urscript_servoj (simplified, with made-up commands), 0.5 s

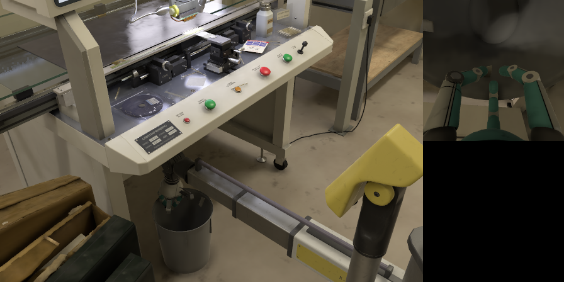R joints -43 194 193 2 -80 -70, 680 599 255, 11 14 -98, -40 91 8, 25, tips 0 -21 147, 18 10 146, -18 10 146. Torso joints 17. Camera -555 480 1432, 82 -4 -58, -6 -100 -3
servoj([-0.7533, 0.194, 0.193, 0.0271, -1.3988, -1.2269])
rq_move(209)
set_thumb([0.000, -0.021, 0.147])
set_index([0.018, 0.010, 0.146])
set_middle([-0.018, 0.010, 0.146])
set_torso([0.017])

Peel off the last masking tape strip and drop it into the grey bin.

servoj([-0.7519, 0.197, 0.197, 0.0277, -1.3989, -1.2284])
rq_move(208)
set_middle([-0.018, 0.010, 0.147])
